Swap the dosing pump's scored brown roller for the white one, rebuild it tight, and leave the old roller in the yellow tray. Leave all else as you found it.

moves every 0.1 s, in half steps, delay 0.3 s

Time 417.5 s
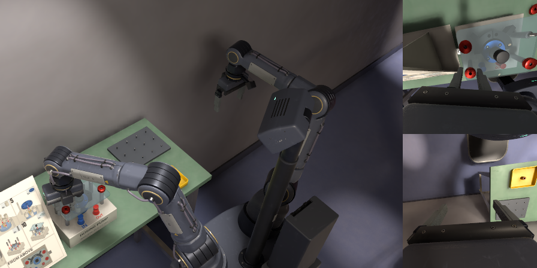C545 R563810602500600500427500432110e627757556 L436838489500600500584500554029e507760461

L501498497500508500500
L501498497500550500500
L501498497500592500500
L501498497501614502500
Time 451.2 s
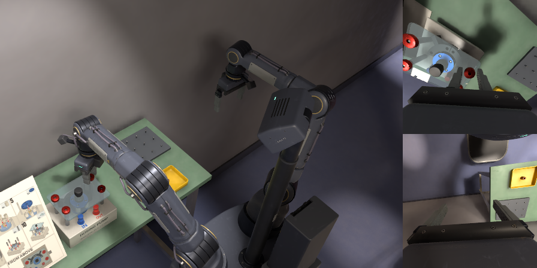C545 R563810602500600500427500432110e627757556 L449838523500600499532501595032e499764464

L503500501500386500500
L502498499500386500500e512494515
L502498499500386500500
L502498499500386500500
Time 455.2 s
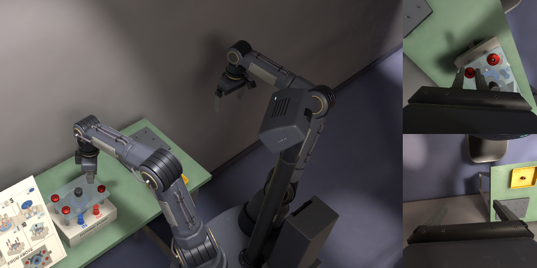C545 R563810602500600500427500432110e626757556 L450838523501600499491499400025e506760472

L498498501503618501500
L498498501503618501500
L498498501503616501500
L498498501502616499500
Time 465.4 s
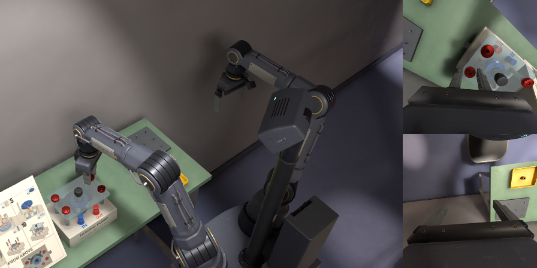C545 R563810602500600500427500432110e627757556 L449838523500600500496500400033e506760472

L502498499500384500500
L502498499500384500500
L501498497500384500500
L501500497500386500500
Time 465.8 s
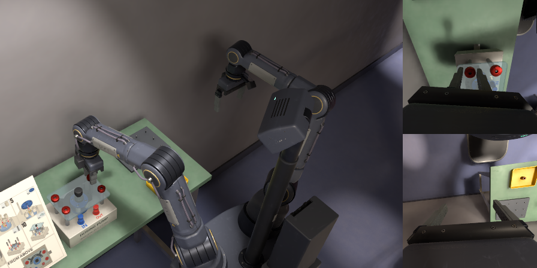C545 R563810602500600500427500432110e627757556 L449838523500600500575500433033e509760476

L502500499500392500468
L502498499500432500500
hold
L501500497500496500500
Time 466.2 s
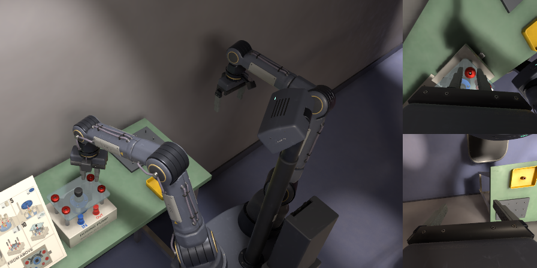C545 R563810602500600500427500432110e627757556 L449838523500600500600500503033e511759479

hold
L499500498
L499500498500508500500
L499500498500550500500
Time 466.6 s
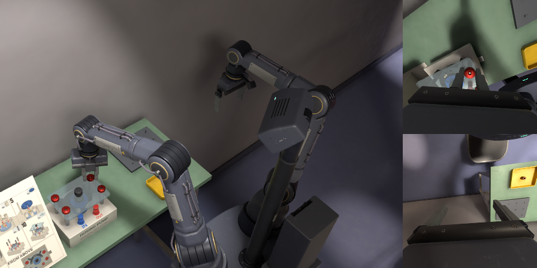C545 R563810602500600500427500432110e627757556 L450838523500600500597500523025e512759480

L499500498500594500500
L499500498500612500500
L499500498500616500500
L499500498500620500500
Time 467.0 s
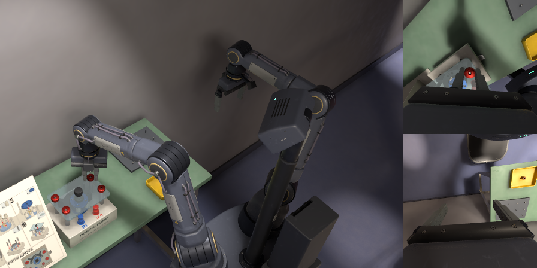C545 R563810602500600500427500432110e627757556 L450838523500600500599500487025e511759478

L499500498500618500500
L499500498500618500500
L499500498502618499500
L499500498502616499500
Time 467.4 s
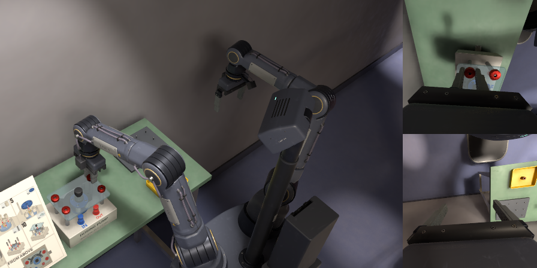C545 R563810602500600500427500432110e626757556 L450838523500600499563500423025e508760475

L497500499501620502500
L498500501503616501500
L498500501503618501500
L498498501503620501500
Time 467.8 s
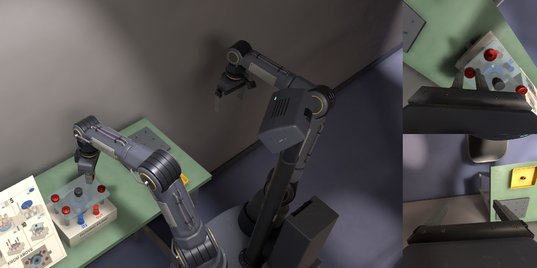C545 R563810602500600500427500432110e626757556 L450838523500600499470499405025e505761472

L498498501503616501500
L500498500502616499500
L500498500502616499500
L500498500502620499500
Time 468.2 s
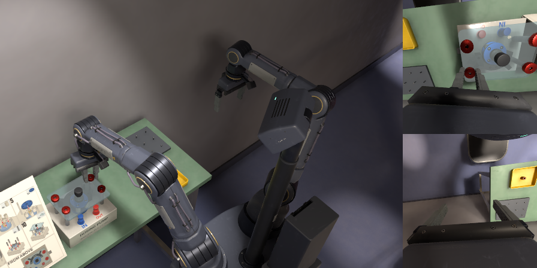C545 R563810602500600500427500432110e626757556 L450838523500600499407500463025e503761469

L500498500502620499500
L500498500502618499500
L500498500502618499500
L500498500502618499500
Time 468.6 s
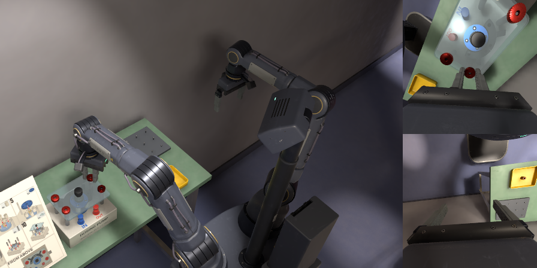C545 R563810602500600500427500432110e626757556 L449838523500600499412500547025e501762467

L500498500501616502500
L502498499501616502500
L502498499500612500500
L502500499500572500500
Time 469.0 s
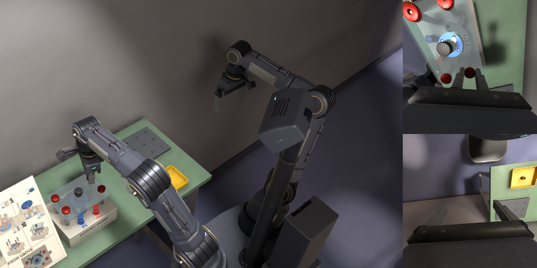C545 R563810602500600500427500432110e627757556 L449838523500600500479500598025e499763465

hold
L504500499500506500500
hold
L502500499500502500526
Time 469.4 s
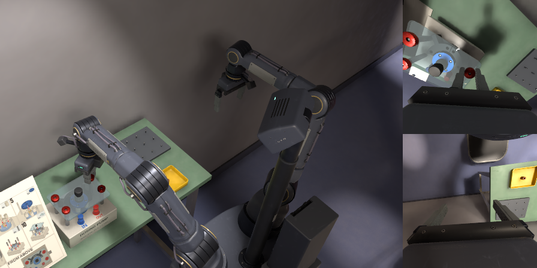C545 R563810602500600500427500432110e627757556 L449838523500600500531500595025e498764464

hold
hold
hold
L501498497500502500500
hold
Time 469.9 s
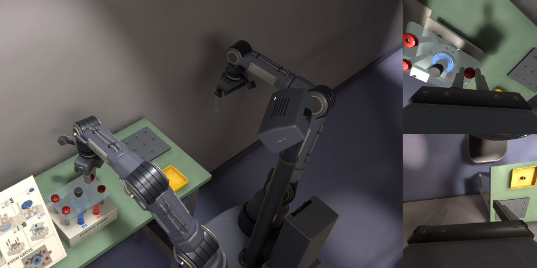C545 R563810602500600500427500432110e627757556 L449838523500600500531500595025e498764464

L502494499
L502482499
L501464497
L502442493
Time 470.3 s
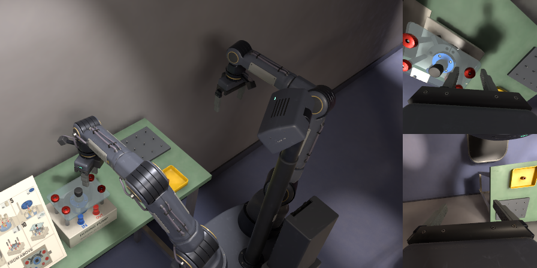C545 R563810602500600500427500432110e627757556 L449838523500600500532500595051e498764464

L502424487
L498414469
L495418453
L493438456
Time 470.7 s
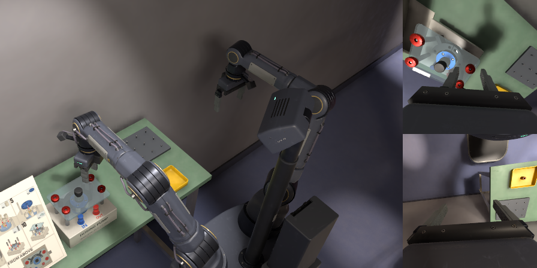C545 R563810602500600500427500432110e627757556 L449829522500600500532500595051e501763462

L495462468
L499482484
L502494493
hold
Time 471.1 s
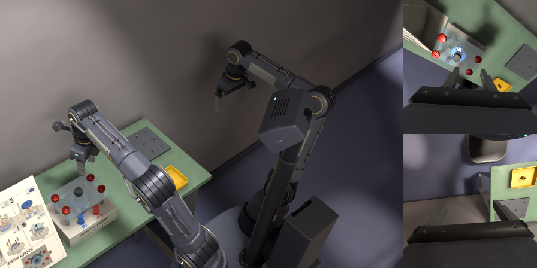C545 R563810602500600500427500432110e627757556 L448814514500600500532500595051e504761459

hold
hold
hold
hold
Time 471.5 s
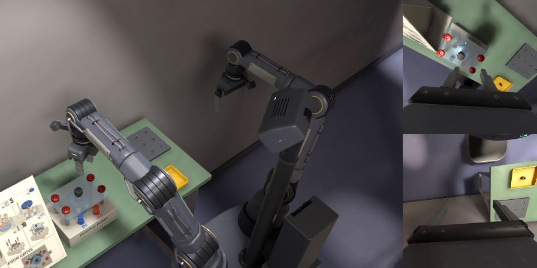C545 R563810602500600500427500432110e626757556 L448812513500600500532500595051e504761458

hold
hold
hold
hold
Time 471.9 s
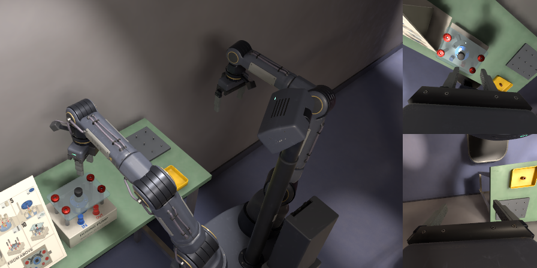C545 R563810602500600500427500432110e627757556 L448812513500600500532500595051e504761458

hold
hold
hold
hold
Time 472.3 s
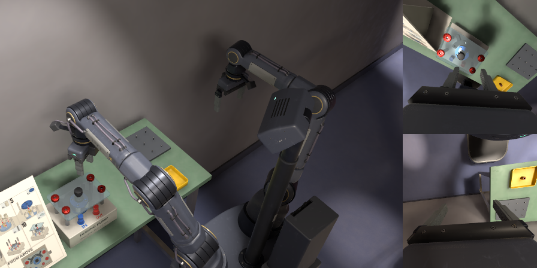C545 R563810602500600500427500432110e627757556 L448812513500600500532500595051e504761458

done
